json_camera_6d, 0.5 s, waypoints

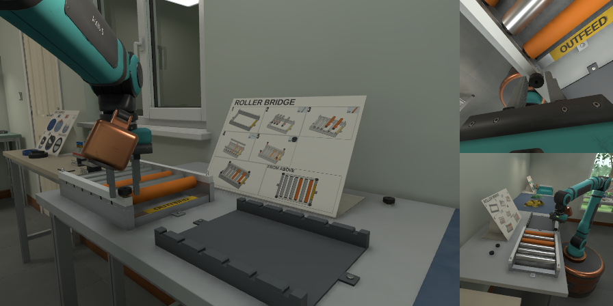R -211 74 596, 1 99 16, 92 -8 39, 33. Camera 248, -1 -99 -16
{"arm": {"position": [-0.211, 0.074, 0.596], "rotation": [-0.399, -0.146, 0.905, 0.917, -0.078, 0.392], "gripper": 0.033}}

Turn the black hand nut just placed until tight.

{"arm": {"position": [-0.211, 0.074, 0.596], "rotation": [-0.999, 0.003, 0.045, 0.044, -0.163, 0.986], "gripper": 0.033}}
